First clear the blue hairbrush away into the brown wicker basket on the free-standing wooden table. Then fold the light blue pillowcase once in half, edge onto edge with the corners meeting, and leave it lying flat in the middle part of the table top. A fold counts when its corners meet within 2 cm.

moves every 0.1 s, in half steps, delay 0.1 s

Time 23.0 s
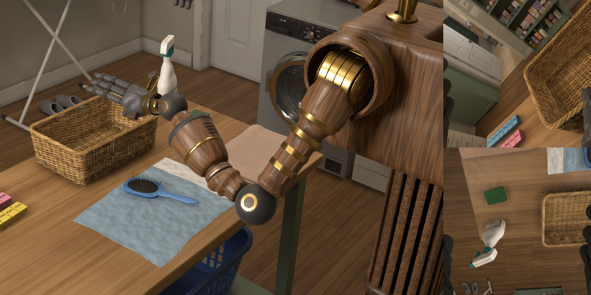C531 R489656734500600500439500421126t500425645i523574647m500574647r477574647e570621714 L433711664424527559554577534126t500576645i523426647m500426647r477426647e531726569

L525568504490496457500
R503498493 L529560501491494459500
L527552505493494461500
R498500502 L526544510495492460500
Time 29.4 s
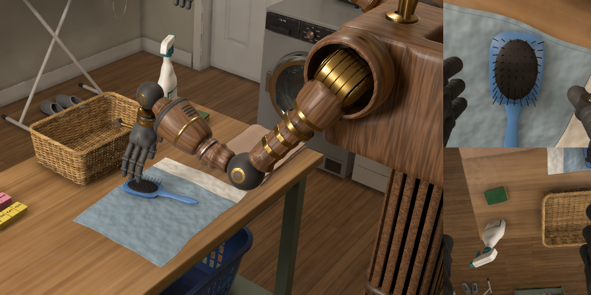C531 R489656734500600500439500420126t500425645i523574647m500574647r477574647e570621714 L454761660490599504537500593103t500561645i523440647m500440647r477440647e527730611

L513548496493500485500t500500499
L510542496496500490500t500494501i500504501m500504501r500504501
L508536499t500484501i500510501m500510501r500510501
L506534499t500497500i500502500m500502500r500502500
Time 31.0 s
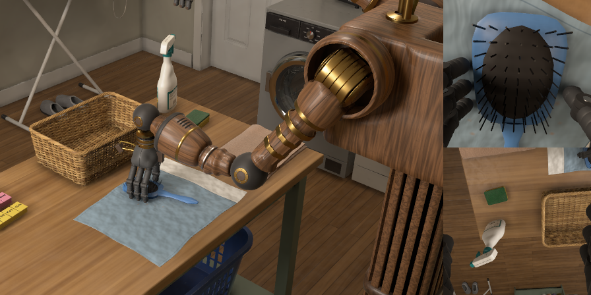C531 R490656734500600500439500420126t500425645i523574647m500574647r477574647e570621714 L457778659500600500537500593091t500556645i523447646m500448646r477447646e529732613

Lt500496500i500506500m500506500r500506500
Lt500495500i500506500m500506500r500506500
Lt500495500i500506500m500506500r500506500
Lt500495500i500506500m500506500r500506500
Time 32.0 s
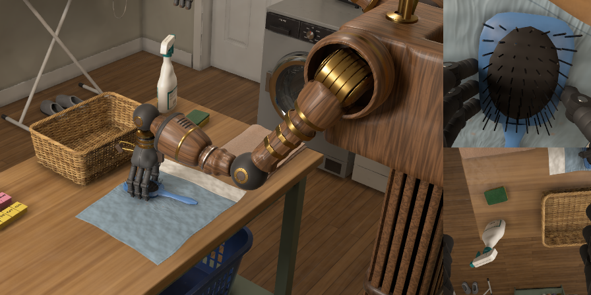C531 R490656734500600500439500420126t500425645i523574647m500574647r477574647e570621714 L457778659500600499537501593080t500553645i523456646m500456646r477456646e529732613

Lt500475499i500512500m500512500r500512500
Lt500473497i500514499m500514499r500513499
Lt500474497
Lr500514499
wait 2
L500478502500506502500
L500454502501514508500
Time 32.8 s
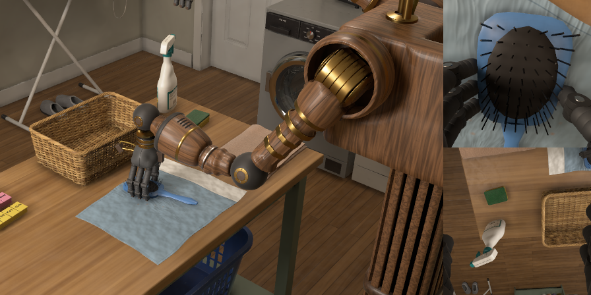C531 R490656734500600500439500420126t500425645i523574647m500574647r477574647e570621714 L457778659500600499537501593076t500549645i523456646m500456646r477456646e529732613

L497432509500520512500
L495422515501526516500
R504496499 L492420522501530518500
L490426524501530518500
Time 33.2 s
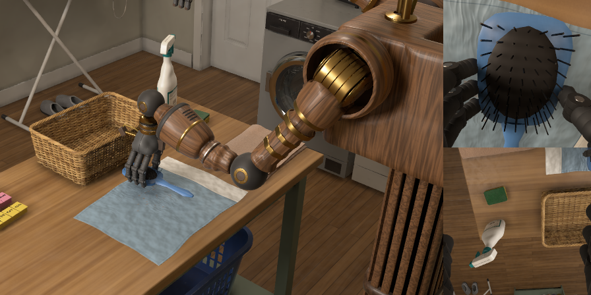C531 R489656734500600500440500420126t500425645i523574647m500574647r477574647e570621714 L456765661491600501550504587076t500549645i523456646m500456646r477457646e529732613

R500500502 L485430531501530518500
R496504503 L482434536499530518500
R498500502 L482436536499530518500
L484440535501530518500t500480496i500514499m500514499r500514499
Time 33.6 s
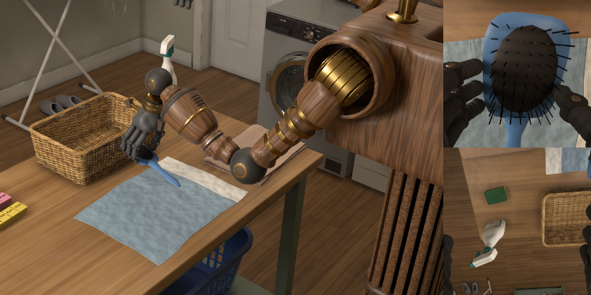C531 R489656734500600500439500420126t500425645i523574647m500574647r477574647e569622714 L453749667477597505567512573056t500537644i523464646m500464646r477464646e528730619

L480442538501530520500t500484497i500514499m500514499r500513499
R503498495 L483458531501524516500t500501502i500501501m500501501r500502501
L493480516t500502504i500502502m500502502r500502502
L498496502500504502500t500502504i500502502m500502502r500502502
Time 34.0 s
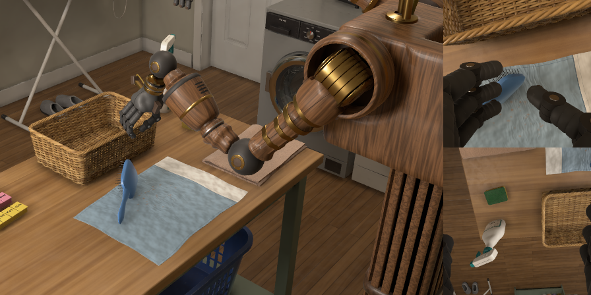C531 R490656734500600500439500420126t500425645i523574647m500574647r477574647e570621714 L449737676466593511579522557024t500519641i523477645m500477645r477478645e527727625

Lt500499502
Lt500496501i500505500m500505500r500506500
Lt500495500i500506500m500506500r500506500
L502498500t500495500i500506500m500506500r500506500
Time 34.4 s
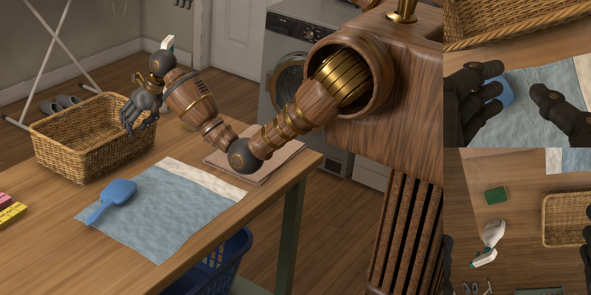C531 R489656734500600500439500420126t500425645i523574647m500574647r477574647e570621714 L448737676465593512580522555025t500521645i523479647m500479647r477480647e527727625

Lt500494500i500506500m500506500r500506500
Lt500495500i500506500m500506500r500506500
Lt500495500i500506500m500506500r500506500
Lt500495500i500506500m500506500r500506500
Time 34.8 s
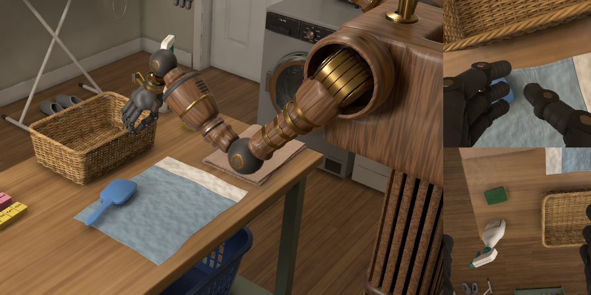C531 R489656734500600500439500420126t500425645i523574647m500574647r477574647e570621714 L448737676465593512580523556012t500515645i523486647m500486647r477487647e527727625

Lt500495500i500506500m500506500r500506500
Lt500497500i500503500m500503500r500503500
L499502496500502500500t500510500i500490500m500490500r500489500
L497504492498508498500t500519500i500480500m500480500r500484499
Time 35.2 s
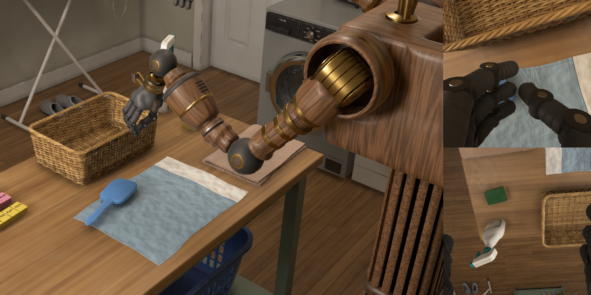C531 R489656734500600500439500420126t500425645i523574647m500574647r477574647e570621714 L448737676465593512580522556000t500510645i523492647m500492647r477493647e527727625

L495508485495514497500t500526500i500473500m500474500r500478500
L492514477495518495500t500529499i500472499m500472499r500475500
L491518471493522493500t500529499i500474499m500474499r500470500
L489518470492526491500t500530499i500472499m500472499r500468499
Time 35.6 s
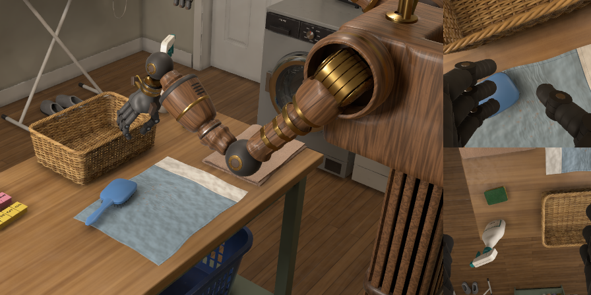C531 R489656734500600500439500420126t500425645i523574647m500574647r477574647e570621714 L447739673469594513585522547048t500533646i523467647m500467647r477471647e525727621

L489518470492526491500t500523500i500479500m500479500r500476499
L489520470493526493500r500486499
L489520471493526493500
L491518471492526491500
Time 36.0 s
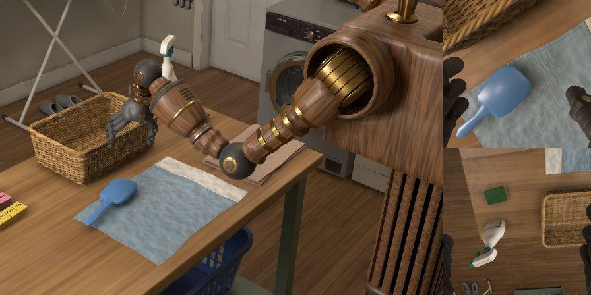C531 R489656734500600500439500420126t500425645i523574647m500574647r477574647e570621714 L445743666477597512594519528104t500561645i523440647m500440647r477440647e521725615

L491518469492526491500
L489518470493526493500
L489518470493526493500
L489518470493526493500
